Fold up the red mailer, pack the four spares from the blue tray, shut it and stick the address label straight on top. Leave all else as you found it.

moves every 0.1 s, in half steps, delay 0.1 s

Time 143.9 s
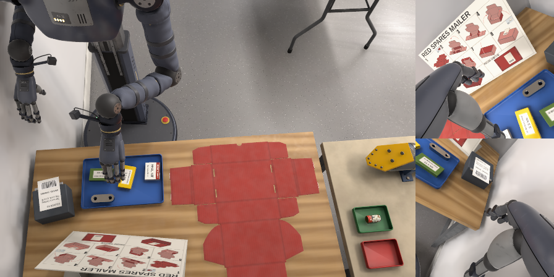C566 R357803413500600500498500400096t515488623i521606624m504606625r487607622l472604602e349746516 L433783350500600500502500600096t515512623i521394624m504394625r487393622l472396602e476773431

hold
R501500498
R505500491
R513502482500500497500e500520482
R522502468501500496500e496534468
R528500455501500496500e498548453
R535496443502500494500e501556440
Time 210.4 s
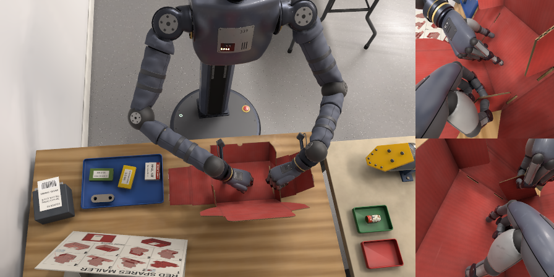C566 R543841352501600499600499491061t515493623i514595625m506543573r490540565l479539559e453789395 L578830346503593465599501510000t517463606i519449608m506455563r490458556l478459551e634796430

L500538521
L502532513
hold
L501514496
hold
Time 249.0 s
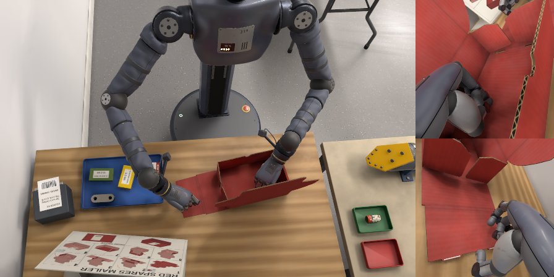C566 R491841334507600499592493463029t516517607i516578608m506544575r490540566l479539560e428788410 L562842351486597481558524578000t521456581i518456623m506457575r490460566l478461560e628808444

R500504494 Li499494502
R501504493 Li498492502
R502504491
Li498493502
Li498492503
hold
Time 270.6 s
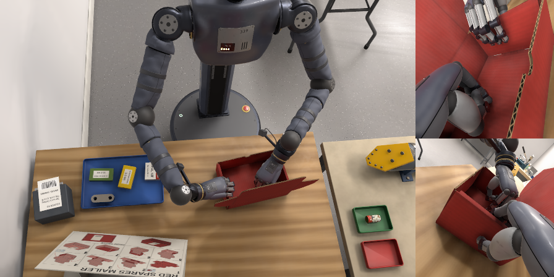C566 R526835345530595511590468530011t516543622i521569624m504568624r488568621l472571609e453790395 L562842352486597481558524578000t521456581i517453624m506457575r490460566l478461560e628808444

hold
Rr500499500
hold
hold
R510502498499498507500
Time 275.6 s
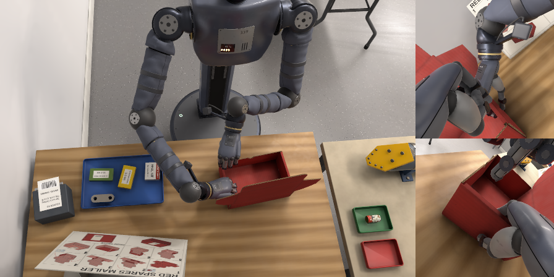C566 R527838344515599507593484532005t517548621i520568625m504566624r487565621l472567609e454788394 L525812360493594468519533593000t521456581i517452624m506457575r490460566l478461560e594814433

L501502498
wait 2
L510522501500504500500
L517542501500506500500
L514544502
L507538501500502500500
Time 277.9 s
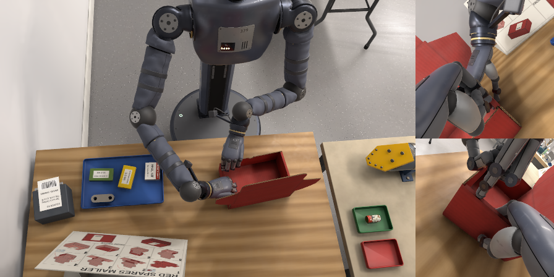C566 R527838345514599506593484532005t516547621i521568624m504566624r487565621l472566609e455788393 L528822361489592463522538590000t521456581i517450625m506457575r490460566l478461560e601817442

R499506492 Li501506497
hold
Li501507497
hold
Rt502506498r500499500
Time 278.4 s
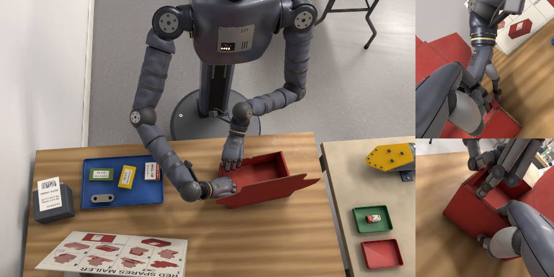C566 R527838345514599506593485532005t516547621i522568624m504566624r487565621l472566609e455788393 L528822360489592463522538590000t521456581i517451625m506457575r490460566l478461560e601816441

R500506494t501503499i500497499m500499499 L507548495i501508497
R500508497t500499500i500501500m500501500r500501500 L504522495i502509497
Rt500498500i500502500m500502500r500502500l500502500 L501496493i502511496
R500506500t500497500i500503500m500503500r500503500l500504500 L500470494i502513495
Rt500496500i500503500m500504500r500504500l500504500 L510450498506496500500i501507496
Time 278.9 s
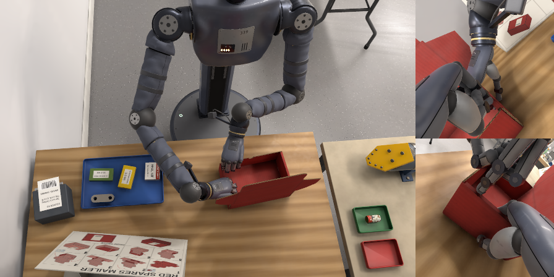C566 R527839344514599507593484532008t517546622i522570625m504568624r487566621l472567609e454788394 L529821360492594468522533592000t521456581i518458622m506457575r490460566l478461560e600816440

Rt499483502i500509501m500509501r500509500l500509500 L531448500508492499500i500499501
Rt499472503i500517501m500516501r500512501l501512500 L562458498513488498500i499494502e533476465
R501500498t499465503i500523501m500519502r500519501l500518500 L588470496517486496500i499494502e570462457
R503480497t499467501i499523500m500521501r500524500l500518498 L602476497513492498500i499495502e583466479
R503446500i499512500m500515500r500516500 L604480504507500498500i500498501e586478510
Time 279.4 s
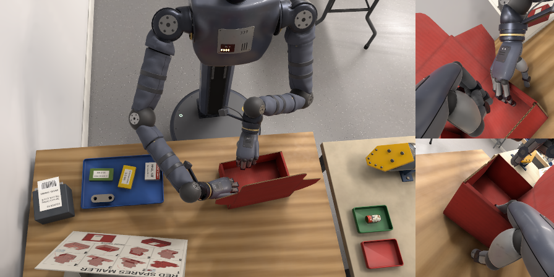C566 R527839345514599507593484532060t515515625i522591626m504587626r487584622l473586610e454788394 L544809359496597477514523596000t521457581i518455623m506457575r490460566l478461560e606811431

R499424502500502500500m500506499l500508497 L604482510501506498500e590482530
R496422502500504500500i500497499 L603482512500510500500i500499500
R486434501497512500500t500498500i500497500 L604482510499510502500
R469448500494526500500 L606482508497510500500
R449466501494542500500i500499500 L603482509497512500500
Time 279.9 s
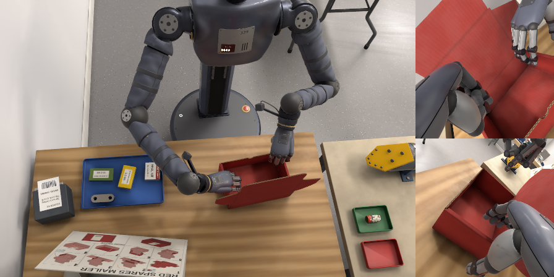C566 R525820344514599504595485526084t515498625i521597626m504596625r487596622l473597606e448783393 L572804362495597478520523595000t521456581i518455624m506457575r490460566l478461560e630804439

R433476501492554501500 L602482510499512502500i499498501
R426484503490562502500 L603484512500510500500
R425488505490566502500 L604484510498510499500
R425492507493566502500 L604484510497510500500
R424498512496564502500 L604482510499512502500i500499500
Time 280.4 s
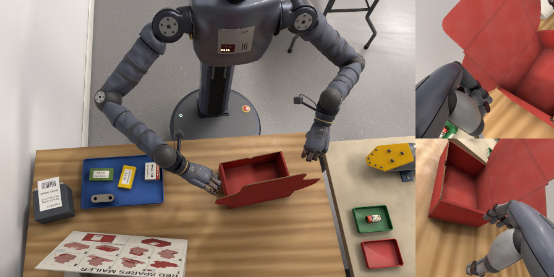C566 R506815344510599488595487473084t515497625i521596625m504596625r487596622l473597606e425781408 L601799365493597477530524592000t521456581i517453624m506457575r490460566l478461560e653790457

R422504518499564502500 L604482510499512502500
R421510525503564500500 L603482509499510502500
R419518531508566499500 L574488508499508502500i500501500
R418524535511566499500 L533494504i500502500
R415530538514564496500 Li500501500
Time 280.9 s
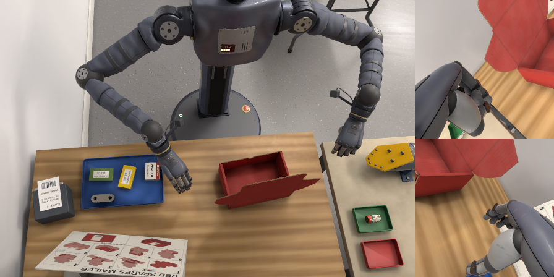C566 R484817351501599487562489423084t515497625i521596625m504596625r487596622l473597606e408773426 L625795367489596476538526588000t521456581i517452624m506457575r490460566l478461560e665772472

R413534541517564496500 Li500499500
R411534545517566496500
R413534547515566497500
R437524533513548498500 Li500498501
R474510515507522498500 Li500498501
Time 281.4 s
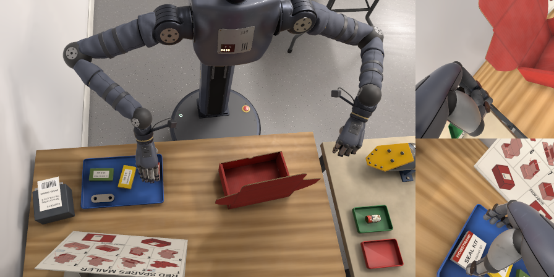C566 R461826363501600500508500400084t515497625i521596625m504596625r487596622l473597606e399761439 L625795367489597476538526589000t521456581i518454624m506457575r490460566l478461560e666772473

hold
hold
hold
R500500500 L500500500
hold
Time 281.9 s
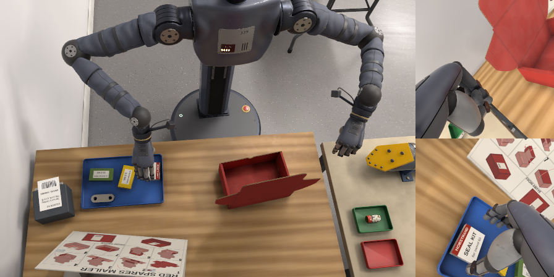C566 R459826364502600502502502400084t515497625i521596625m504596625r487596622l473597606e399759440 L625795367489597476538526589000t521456581i518452625m506457575r490460566l478461560e666772473

R499498504
hold
R499498504
hold
hold
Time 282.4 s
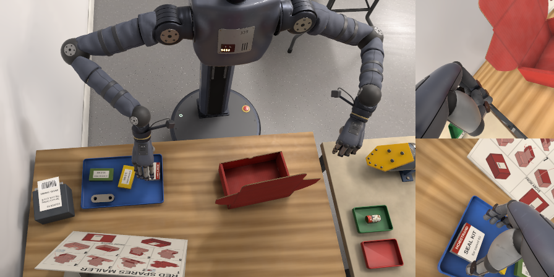C566 R459826365502600502502502400084t515497625i521596625m504596625r487596622l473597606e398758441 L625795367489597476538526589000t521456581i518452625m506457575r490460566l478461560e665772473

hold
Lt500499503i499496501m500500501
Lt499502520i498481504m499498513r500501506l500501501
Lt496521539i500464504m498486534r499500526l501503516
Lt495545540i502451500m498455547r498474551l498487540
Lt495550525i503458497m499447537r498437549l495453546
Lt497538506i504473496m500455517r498434529l494438528
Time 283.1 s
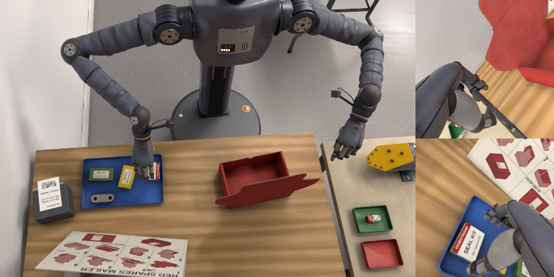C566 R459826365502600502502502400084t515497625i521596625m504596625r487596622l473597606e398758441 L625795367489597476538526589045t517483623i518415629m504433618r489452606l477460589e665772473

Lt499519498i503486496m500474502
Lm500487499l499476494
Lt500503499r500496499l500489495
Rt500498500i500502500m500502500r500502500l500502499 Ll500493496
R501516498r500503500 Li500496499
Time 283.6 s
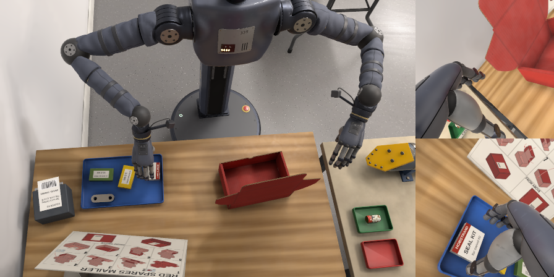C566 R459826365502600502502502400084t515497625i521596625m504596625r487596622l473597606e398758441 L625795367489597476538526589096t515512623i521398625m504394625r487394622l472398604e665772473

R501542498500502500500i500502500e508528496
R501554498
R501548498500502500500
R502542501
R502534501
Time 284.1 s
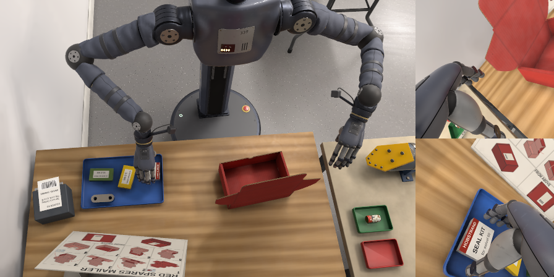C566 R459837364502600502501502400088t515495625i521598625m504598625r487599622l473598606e400765440 L625795367489597476538526589096t515512623i521394624m504394625r487394622l472396602e665772473

R500524500
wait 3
Rm500502501
hold
hold
Rt500504500i500495500m500496500r500496499l500496502
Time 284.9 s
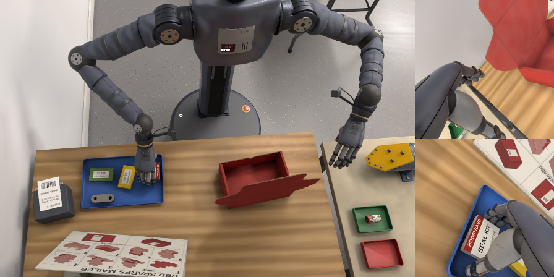C566 R459840364502600501501501400087t515495625i521598625m504597626r487599622l473598606e401768441 L625795367489597476538526589096t515512623i521394624m504394625r487394622l472396602e665772473

hold
Rm500495500r500496500l500496502
Rt500503500i500496500m500495500r500494500l500496502
Rt500503500i500496500m500495500l500496502
Rt500503500i500496500m500495500r500495500l500496501
Rt500503500i500496500m500495501r500495500l500494501
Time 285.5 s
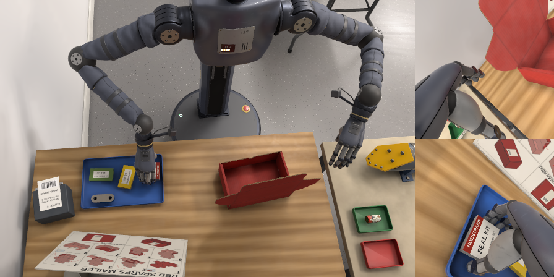C566 R459841364502600501501501400075t515502625i521590625m504593625r487590621l473591609e401768441 L625795367489597476538526589096t515512623i521394624m504394625r487394622l472396602e665772473

Rt500503500i500496500m500494501r500495500l499497500
Ri500495500r500495500l499500499
Rt500499500i500495500m500495500r500495500
Rt500498500i500501500m500495500r501500500l499503498
Rm500495500r500501500l499503498
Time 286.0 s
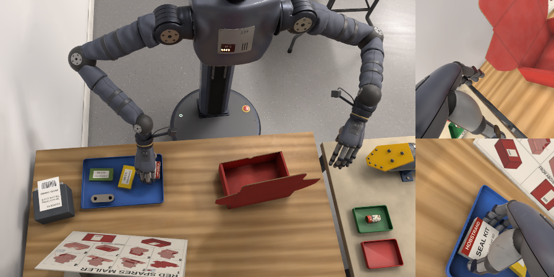C566 R459840364502600501501501400070t515502625i521585625m504589625r487584622l474583611e401768441 L625795367489597476538526589096t515512623i521394624m504394625r487394622l472396602e665772473

Rt500499500i500502500m500495500l499503498
Rm500495500l499508498
Rm500495500
Rt500499500m500495500
Rm500495500
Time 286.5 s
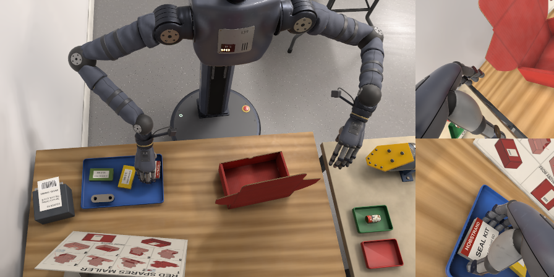C566 R459841364502600501501501400070t515501625i521587625m504584625r487586622l473589609e401768441 L625795367489597476538526589096t515512623i521394624m504394625r487394622l472396602e665772473

Rm500500501
Rt500506500i500497500m500500501r500499500
Rt500511501i500495500m500499500
Rt500512501i500494500m500498500r500498500
Rm500497499
Rt500510500i500495500m500494500
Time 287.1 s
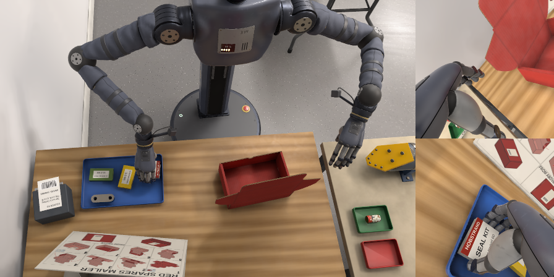C566 R459840364502600501501501400066t515503625i521584625m504584625r487584622l473590609e401768441 L625795367489597476538526589096t515512623i521394624m504394625r487394622l472396602e665772473

Rr500498500
hold
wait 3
R500482503
R502458501
R501428498
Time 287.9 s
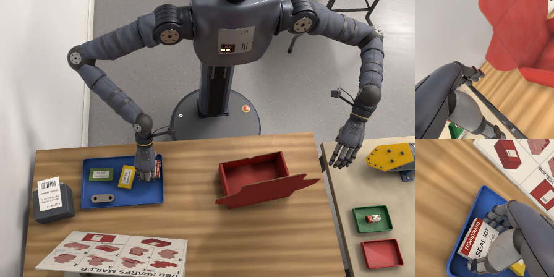C566 R459838364502600502501502400065t515503625i521584626m504583626r487583622l473590609e401767441 L625795367489597476538526589096t515512623i521394624m504394625r487394622l472396602e665772473

R507410498500500500500
R524416487494498500500
R548436475491498498500
R571460463488498498500
R587474453486496498500
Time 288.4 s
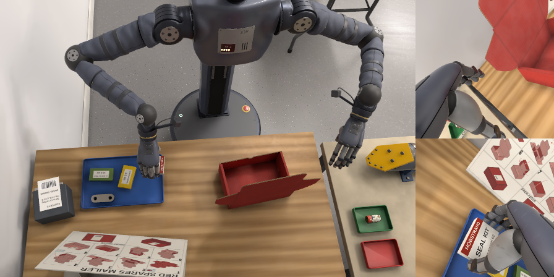C566 R467818360503600497502497400065t515503625i521584626m504583626r487583622l473590609e400763438 L625795367489597476538526589096t515512623i521394624m504394625r487394622l472396602e665772473

R594482451484496497500
R594482457484496497500
R595484465488496498500t499510500m500495499e573562439
R597488472493494499500e576550439
R599492482496494499500e580544442
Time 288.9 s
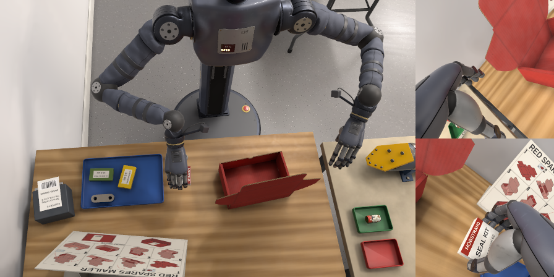C566 R492813348505599485506485401065t515503625i521584626m504583626r487583622l473590609e418787422 L625795367489597476538526589096t515512623i521394624m504394625r487394622l472396602e665772473

R603496493498496499500e585538446
R605498503502496501500
R604500510506494502500
R605502516507494501500
R606502517507494501500
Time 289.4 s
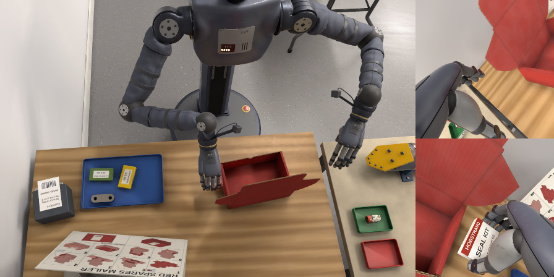C566 R521813348505599487511487401065t515503625i521584626m504583625r487583622l473590609e443796407 L625795367489597476538526589096t515512623i521394624m504394625r487394622l472396602e665772473

R606502517509494502500e598506462
R606502517509494502500e598498465
R606502517509494502500
R606504517509494502500
R605504516509494502500
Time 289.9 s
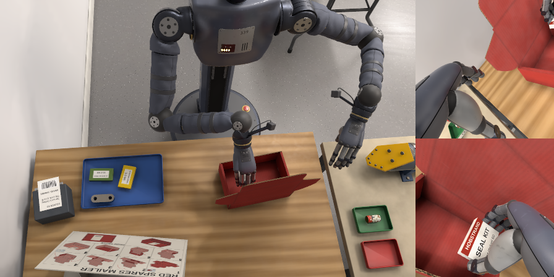C566 R550814353503600496516495401065t515503625i521584626m504583625r487583622l473590609e469798399 L625795367489597476538526589096t515512623i521394624m504394625r487394622l472396602e665772473

R599510516507496501500
R578526514506496500500
R552546510504498501500e538502508
R525568505e511512515
R507580501e493522520
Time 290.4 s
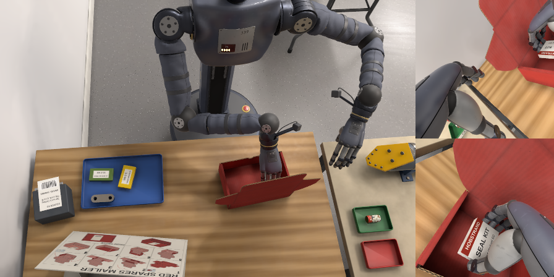C566 R571821357501600502519502402065t515503625i521584626m504583625r487583622l473590609e490797398 L625795367489597476538526589096t515512623i521394624m504394625r487394622l472396602e666772473

R498582499
R497570500
R499550502
R499532502
R500516500
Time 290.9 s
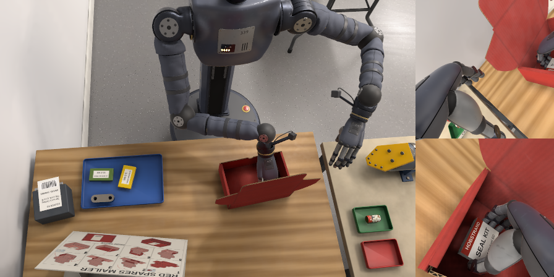C566 R572840357501600502519502402065t515503625i521584626m504583625r487583622l473590609e489802403 L625795367489597476538526589096t515512623i521394624m504394625r487394622l472396602e666772473

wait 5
Rt499508500i500497500m501497499
R500502500t500502500i500499500m500499500
Rt500499500i500501500m500501500r500501500l500501500
R500498500t500498500i500503500m500502500r500503500l500502499
R500494500t500497500i500504500m500504500r500504500l500504499
R498486499t500496500i500506500m500506500r500506500l500505498
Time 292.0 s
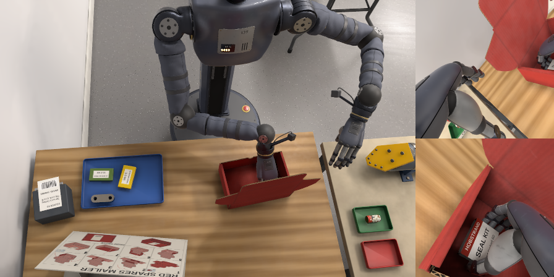C566 R572841357501600502519501402069t515501624i521585626m504584625r487584622l473590609e489803404 L625795367489597476538526589096t515512623i521394624m504394625r487394622l472396602e665772473

R500462500t500494500i500510500m500511500r500511500l499507497
R500440500t500497500
R500418500t500501500e506474474
R496406499500498500500
R477418496499494502500
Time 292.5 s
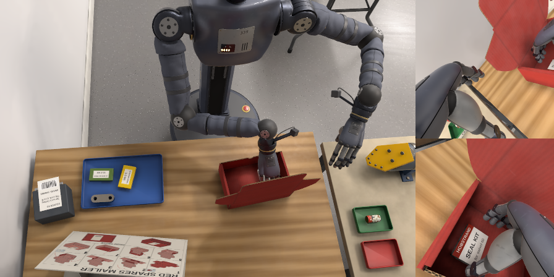C566 R572828357501600502519501402085t515496624i521596626m504595625r487596622l472597606e490800401 L625795367489597476538526589096t515512623i521394624m504394625r487394622l472396602e665772473

R456438494497488500500l500499500
R430464490494482500500
R409484486493478502500l500500501
R401496484493474502500l500501500e384496504
R398498484492474501500
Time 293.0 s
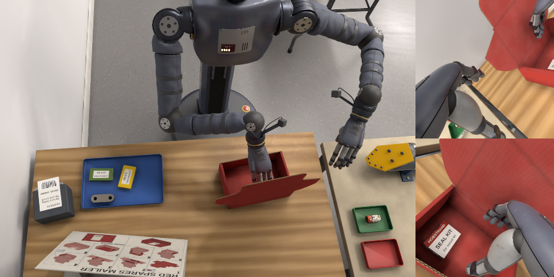C566 R557814355501600497532497405083t515498624i521596626m504596625r487596622l472597606e476797397 L625795367489597476538526589096t515512623i521394624m504394625r487394622l472396602e665772473

R398498484492474501500
R398496484492474501500
R398496484492474501500
R398498484492474501500
R397498486493474502500
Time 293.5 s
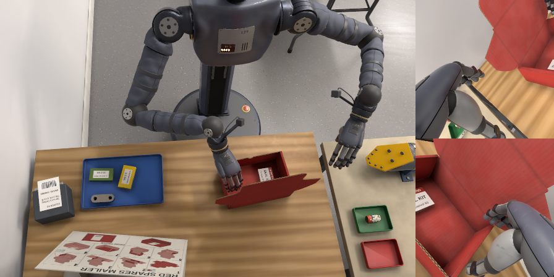C566 R529813350501599489555490417083t515498624i521596626m504596625r487596622l472598606e443792403 L625795367489597476538526589096t515512623i521394624m504394625r487394622l472396602e665772473

R397498486493474502500
R397500488493474502500
R399502493496476502500
R399508498499476502500
R400510504500476503500
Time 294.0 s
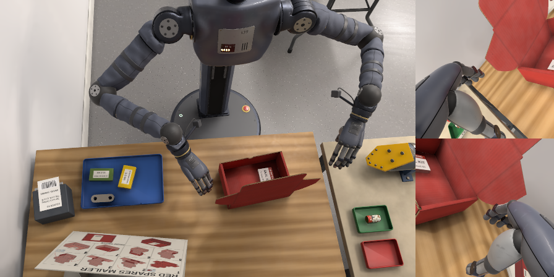C566 R501813346503599484573487433083t515498624i521596626m504596625r487596622l472598606e417779416 L625795367489597476538526589096t515512623i521394624m504394625r487394622l472396602e665772473

R402516511505476504500
R403518515507476504500
R402520519507476504500
R402522522509476505500
R401522524510476503500
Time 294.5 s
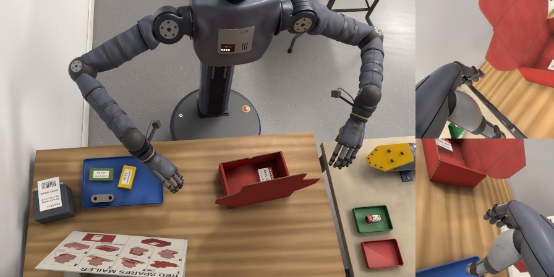C566 R474817349504599488587491451083t515498624i521596626m504596625r487596622l472598606e404764428 L625795367489597476538526589096t515512623i521394624m504394625r487394622l472396602e665772473

R404522523512476505500
R404522523510476506500
R404524523509476505500
R402522522509476505500
R411522521509478505500
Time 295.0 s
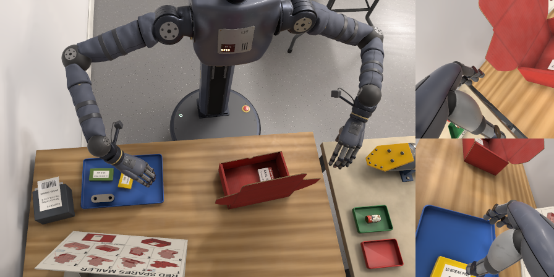C566 R447823356501600497596498471083t515498624i521596626m504596625r487596622l472598606e400758434 L625795367489597476538526589096t515512623i521394624m504394625r487394622l472396602e665772473

R446514514507486504500
R482504506
hold
hold
hold
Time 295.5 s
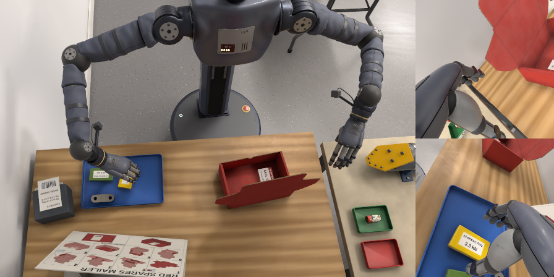C566 R434826359499600502598501482083t515498624i521596626m504596625r487596622l472597606e400758434 L625795367489597476538526589096t515512623i521394624m504394625r487394622l472396602e665772473

hold
hold
hold
R500500500
hold
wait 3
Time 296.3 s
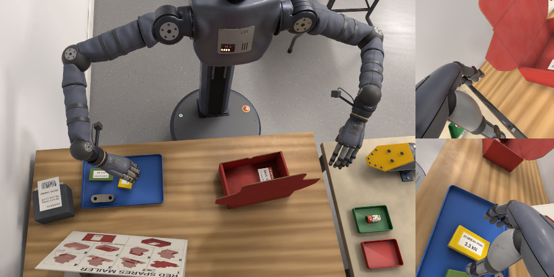C566 R434826359499600502598502482083t515498624i521596626m504596625r487596622l472597606e400758434 L625795367489597476538526589096t515512623i521394624m504394625r487394622l472396602e665772473

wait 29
R500522500t500503500i500498500m500497500r500498500
R500546500t500505500i500496500m500495500r500495500l500494503e505512494
R500552500t500505500m500495500l500493503e506516492
R501546498t500505500i500496500m500495500r500495500
R502544501i500496500r500496500
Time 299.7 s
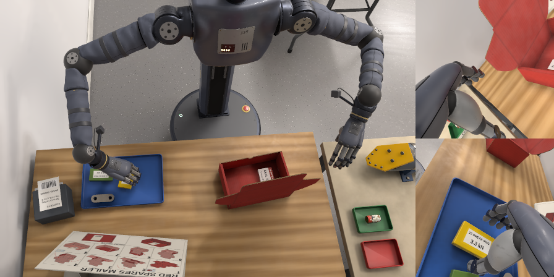C566 R434835359499600502598502482074t515502624i521592626m504591625r487592622l472592608e401761433 L625795367489597476538526589096t515512623i521394624m504394625r487394622l472396602e665772473

R500536500t500501500i500501500m500499500
R500520500t500505500i500498500m500498500
Rt500501500m500499500
Rt500503500i500498500
Rt500499500i500499500
Ri500499500m500500501
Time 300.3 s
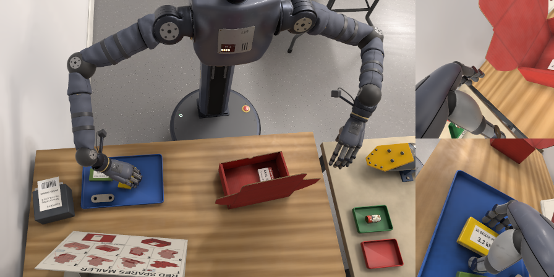C566 R435840359499600502598501482067t515506624i521589626m504588625r487589622l472591609e403765432 L625795367489597476538526589096t515512623i521394624m504394625r487394622l472396602e665772473

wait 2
Rt500505500i500496500m500495501r500495500l500495500
Rm500495500
Ri500496500r500495500l500495500
Rt500504500i500496500m500495500r500495500l500495500
Rt500504500i500496500m500495500r500495500l500494500
Ri500496500r500495500l500495500
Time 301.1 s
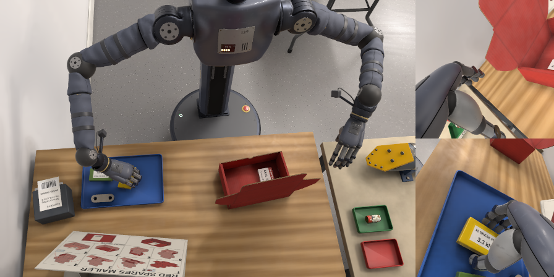C566 R435840359499600502598501482058t515511624i521584626m504585625r487583622l472584609e403765432 L625795367489597476538526589096t515512623i521394624m504394625r487394622l472396602e665772473

Rt500504500i500495500m500495500r500495500l500495500
Rt500504500i500495500m500495500r500495500l500494500
Rm500495500r500495500
Rt499499500i500495500m500495500r500501500l500495500
Ri500495500m500501500r500501500l500495500
